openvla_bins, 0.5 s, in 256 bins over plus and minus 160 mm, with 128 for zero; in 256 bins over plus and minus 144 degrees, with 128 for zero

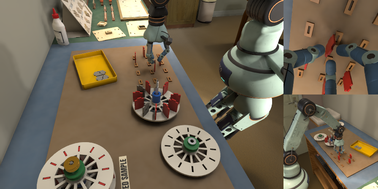R 54 -153 799, 0 75 66, -100 -3 3, 22, tips 0 -19 146, 16 9 147, -16 9 146. Base. Camera 487, 0 -75 -66

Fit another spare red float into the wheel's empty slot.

128 133 133 128 128 128 36 128 130 128 127 127 128 129 127 128 128 128 128
